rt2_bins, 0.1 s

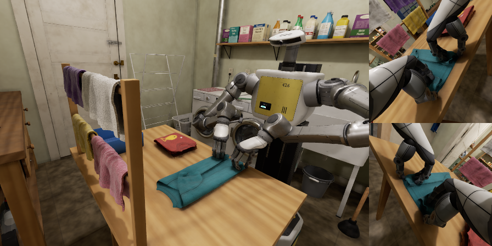R 481 -57 818, 7 4 -100, 86 51 8, 32, tips 14 24 134, 25 72 135, 7 72 135, -11 72 132. L 480 57 818, 7 -4 -100, -87 49 -8, 32, tips 14 -25 134, 25 -73 136, 6 -74 135, -11 -74 131. Base. Camera 1122 397 1252, -62 -71 -34, -76 65 4

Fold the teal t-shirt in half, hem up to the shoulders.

0 129 129 128 128 128 128 221 128 128 128 128 127 128 128 127 128 128 127 128 129 127 128 128 128 128 197 128 128 128 128 130 128 128 129 128 128 129 128 128 128 128
